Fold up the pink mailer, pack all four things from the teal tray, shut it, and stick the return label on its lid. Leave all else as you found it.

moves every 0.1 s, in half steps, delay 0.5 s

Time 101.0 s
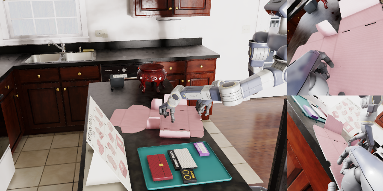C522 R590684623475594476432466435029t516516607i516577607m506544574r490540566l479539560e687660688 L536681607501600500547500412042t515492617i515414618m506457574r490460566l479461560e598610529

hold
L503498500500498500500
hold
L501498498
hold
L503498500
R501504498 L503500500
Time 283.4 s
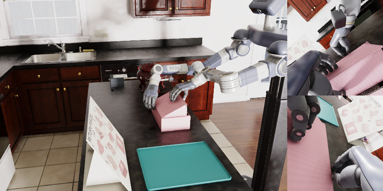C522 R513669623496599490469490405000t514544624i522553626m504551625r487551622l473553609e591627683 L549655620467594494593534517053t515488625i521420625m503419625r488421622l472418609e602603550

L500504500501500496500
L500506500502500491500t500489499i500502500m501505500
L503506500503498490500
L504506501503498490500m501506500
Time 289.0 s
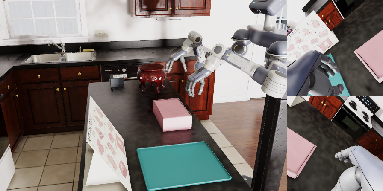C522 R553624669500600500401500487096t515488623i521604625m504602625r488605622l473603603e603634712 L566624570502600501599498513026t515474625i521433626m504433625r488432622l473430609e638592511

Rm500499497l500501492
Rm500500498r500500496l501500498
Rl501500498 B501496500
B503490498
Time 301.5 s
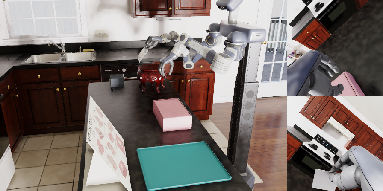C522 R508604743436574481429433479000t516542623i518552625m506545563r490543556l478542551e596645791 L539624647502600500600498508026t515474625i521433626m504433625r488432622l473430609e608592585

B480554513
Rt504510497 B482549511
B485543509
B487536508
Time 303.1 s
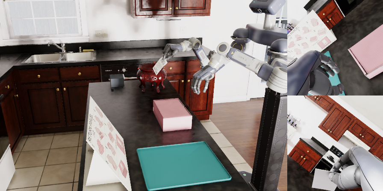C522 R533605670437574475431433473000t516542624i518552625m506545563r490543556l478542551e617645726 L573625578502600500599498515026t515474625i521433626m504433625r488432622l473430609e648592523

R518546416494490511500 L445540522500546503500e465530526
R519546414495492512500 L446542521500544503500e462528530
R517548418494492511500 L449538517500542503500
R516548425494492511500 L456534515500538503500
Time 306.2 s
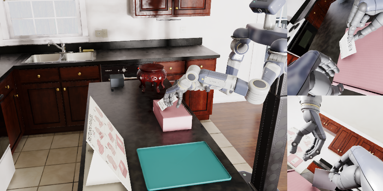C522 R545647619429555455454416471000t517542623i518552625m506545563r490543556l478542551e649666699 L542649589499600501575502434026t515474625i521433626m504433625r488432622l473430609e630610537

R513528506 L495534556
R510524503 L501528537
R507520501 L502522525
R503510500 L504520514
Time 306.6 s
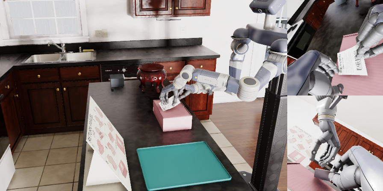C522 R549653621429555455454416471000t517542623i518552625m506545563r490543556l478542551e656667699 L537653605499600501575502434026t515474625i521433626m504433625r488432622l473430609e623610544

L505522504
L504520501
L506518499
R503496500 L506518499m500499501
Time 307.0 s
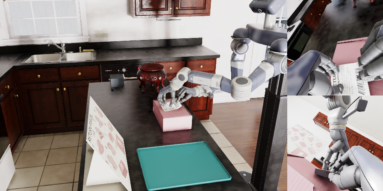C522 R551659623429555455454416471000t517542623i518552625m506545563r490543556l478542551e661667698 L535659616499600501575502434026t515474625i521433626m504433625r488432622l473430609e618612552

Rt502509497i500491496 Lt500499500
Rt500503499i500497499
Rt500499500i501501500 Lm500499501
Rt500498500i500503500 Lt501499500
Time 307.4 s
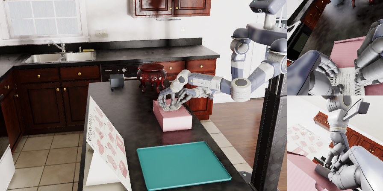C522 R551660623429555455453417471000t518541624i518552625m506545563r490543556l478542551e662666698 L535663618498600501575502434026t515474625i521433626m504433625r488432622l473430609e618614553

Rt500498499i500504500
Rt501497499i500505500 Lm500498501
Rt500495500i499507501m500499505r500498503l500499504 Lm500498500
Rt499495500m500499504r500497504l500499503
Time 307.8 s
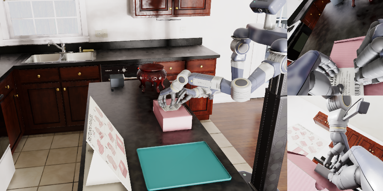C522 R551660623429555455454416471000t517539624i518552625m506545563r490543556l478542551e662667698 L536663618498600501575502434026t515474624i521433626m504433625r488432622l473430609e618614553

Rt498496500i498504501m500499507r500498506l501498506 Lt501499500
Rt498497500i499502500m500500504l500499503 Lt501499500
R502500501i499501500m500501504l500500503
R507502504t498499500m500500502r500500502l500500502
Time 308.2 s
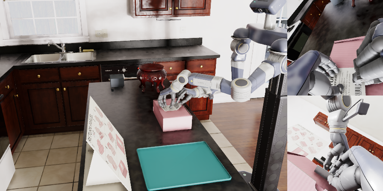C522 R551660622429555455454416471001t517534624i518556625m506545563r490543556l478542551e662667698 L536663618498600501575502434026t515474624i521433626m504433625r488432622l473430609e618615553

R515502507t498500500m500500502r500500502 Lm499499501
R525500508t498502500m500500502r500500502
R534498510m500500502r500500502l501500501
R532496508500500497500t500502499 Lm500499501
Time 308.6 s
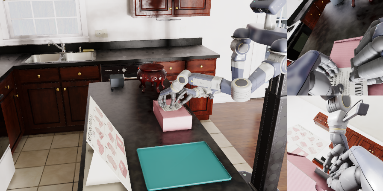C522 R552660622429555455454416471009t516529624i516562626m506544570r490540563l478540556e662667698 L536663617498600501575502434026t515474624i521432626m504432625r488432622l473430609e618615553

R526496506501498496500m500500501e513500516 Lt496498500
R523496504503496497500t502502499e505500522 Lt495498500
R526494503504496495500e505498525 Lt494498500i499499499
R520496507504498495500 Lt493498500
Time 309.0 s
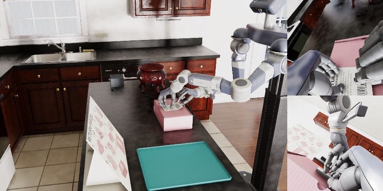C522 R555660624429555455454416471009t513529625i515562626m507544573r490540565l478540558e667666698 L536663618499600502575502434026t519475624i521433625m503433625r488432622l473430609e618615553

R516498506504498495500 L501516496498502499500i500499500
R522500508510498488500 Lt494499500i500500501
R535500505516492477500
R539500504516490474500 Lt495500500
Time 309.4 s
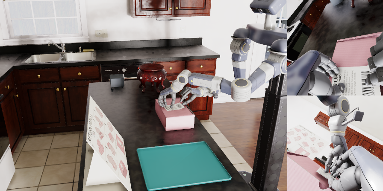C522 R560660625431556455452417470007t514531624i515562626m507544574r490540566l479540559e669666700 L536663618498600502575502434025t518474624i521433625m504433625r488432622l473430609e618615553

R534500503515492479500 Lm501498501
R522500502510494485500 Li501500500
R510500501 Lt495501500
R503500500501500498500
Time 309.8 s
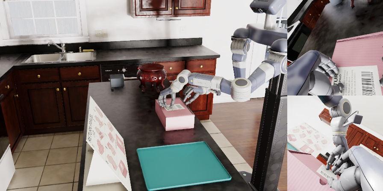C522 R566660627439567458445426462007t515531624i515562626m507544574r490540566l479540559e670665706 L536663618499600501575502433025t516472624i521432625m504433625r488432622l473430609e618615554

R500500500 Li500501500
Lt496502500
R502514504 L506516499497500497500
R510540513500498500500 L519516508492498494500
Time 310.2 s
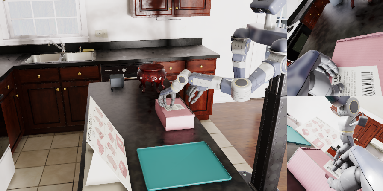C522 R572660627449576460439435454007t515531624i515562626m507544574r490540566l479540559e670665706 L536663618498600502575502434025t515472624i521432626m504433625r488432622l473430609e618615553

R510556513 L525514513492498491500t497502500
R499550507 L522514511t501501500m499499502e495492503
R489536501 L515514504497502495500t504500500
R484520497
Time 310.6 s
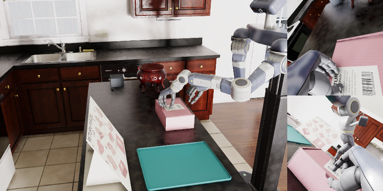C522 R572662628449576461439435454007t515531624i515562626m507544574r490540566l479540559e670665707 L536663618499600501575502434025t514473624i521433626m504433625r488432622l473430609e617614554

R488510495 L510514501i500499500m500499501
L517512501i500498500
L526512503500502497500
R502498501i500501500 L532512506m501499501
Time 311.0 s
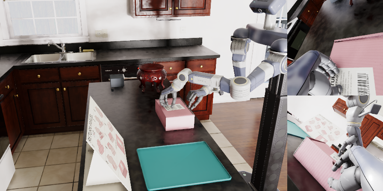C522 R571672629449576460439435453007t515531624i515562626m507544574r490540566l479540559e672664710 L538663620501600498576498435026t513474624i521434625m503432625r488432622l473430609e617612554

L537512505
L540514505
L542514506
L543514507
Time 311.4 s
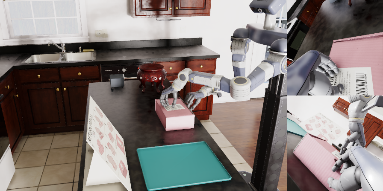C522 R570674629449576460439436453007t515531624i516562626m507544574r490540566l479540559e671664709 L540663620501600498575498434026t515474624i521433625m503433625r488432622l473430609e618613552

L543514507
L540514505i501501500e509502489
L536514504e508500491
Ri499501500 L529514503
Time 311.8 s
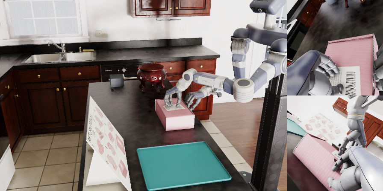C522 R570674629449576460439436453007t515531624i516562625m507544574r490540566l479540559e671664709 L547663621501600499575499434027t515474624i521432625m504433625r488432622l473430609e621614549

L522514502
L514512502m501499502
hold
Li500501501
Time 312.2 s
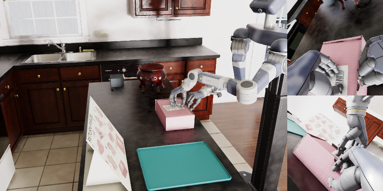C522 R570673629449576460439435453007t515531624i516562625m507544574r490540566l479540559e671664709 L554663623501600499575499434026t515474624i521432625m504432625r488432622l473430609e623615546

L508512499498500496500i499501501
Ri499502500
Lm500498501
hold
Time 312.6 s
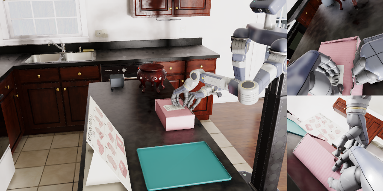C522 R570674629449576460439435453007t515531624i515562625m507544574r490540566l479540559e671664709 L556663623501600499575498434026t515474624i522433625m504433625r488432622l473430609e624615545

Li500500499
R500500500
R498502499i499502501 Lm499497501
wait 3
R500500500 L504502498
R503500500 L504488495t500505500i501495500m500493501r500495500l500495500
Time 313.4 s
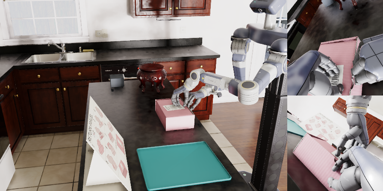C522 R570674629449576460439435453007t515531624i515562625m507544574r490540566l479540559e671664709 L556663623501600499575498434026t515474624i521433625m504433625r488432622l473430609e624615545

R512494502 L503466487502496501500t500513500i501486500m500483500r500489500l500488500
R525482505 L505448475506492508500t500516500i500484500m501483499r500485500l500486500
R532458506i500500499 L516446456507486511500m500490499r500488500e535486459
R528438507t500496500i500503499 L524450440505480509500m500498500e547486450
R517432517503500497500t500487501i500512500 L527454426504476508500m500501500l500497500e554490451
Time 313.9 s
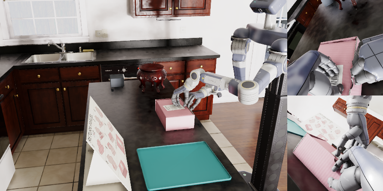C522 R570674629449576460439435454007t515531624i515562626m507544574r490540566l479540559e671664709 L557663623502600498575497434027t515474624i521433625m504431626r488432622l473430609e624614545

R503436534504500495500t501480500i500520500 L528456419503474505500e560492453
R488442555505498494500t501483500i500517500 L528458419503474505500e561490457
R477448575506498492500 L530458421502472507500
R472450583506500492500t500496500 L530460421502472507500
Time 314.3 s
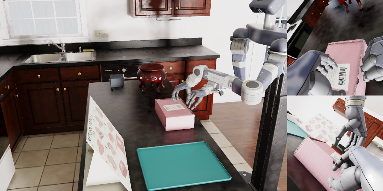C522 R573669630449576460439435454008t515531624i515563626m507544574r490540566l479540559e673664711 L557654617497600501579503439058t515489624i521417625m504414625r488417622l473416609e628612540

R470450587508500491500 L530458421503474505500
R467452587508498491500 L529460425503476505500e562492476
R467454587508498491500 L524466434502478504500e552490481
R469456584508498491500 L517476452500482503500e536490488
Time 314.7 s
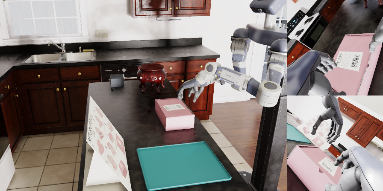C522 R573654639452580463437440451036t515512624i515583625m507544574r490540566l479540559e671665707 L564643598490599503590510458060t515491624i521416625m504415625r488415622l473413609e646610526

R473460576506498489500 L510484472500490503500
R481470560505500491500 L506492489
R490480541504500495500 L504496501500498500500
R497490519
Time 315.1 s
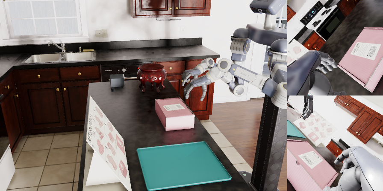C522 R566643658458584467434446448040t515510624i515584625m507544574r490540566l479540559e656666686 L570634580484599503596516477060t515491624i521416625m504415625r488415622l473413609e660609521

R501496506
hold
hold
L502500501
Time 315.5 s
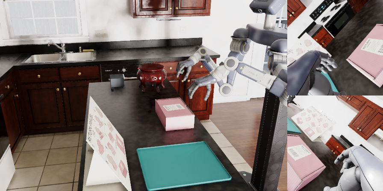C522 R561635673463588470431452445040t515510624i515584625m507544574r490540566l479540559e635660677 L571631574483598503597517484060t515491624i521416625m504415625r488415622l473413609e663609520

hold
L502500501
hold
hold
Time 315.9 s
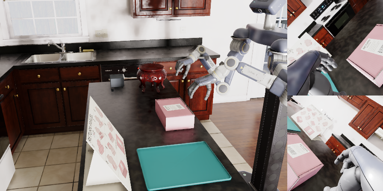C522 R560634675463588470431453445040t515510624i515584625m507544574r490540566l479540559e634659677 L572631575483598503597517485060t515491624i521416625m504415625r488415622l473413609e663609520

L503500503
hold
hold
hold
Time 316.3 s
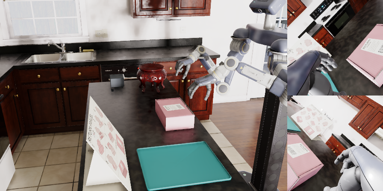C522 R560634674463588470431453445040t515510624i515584625m507544574r490540566l479540559e634660677 L572631575483598503597517485060t515491624i521416625m504415625r488415622l473413609e663609520

hold
hold
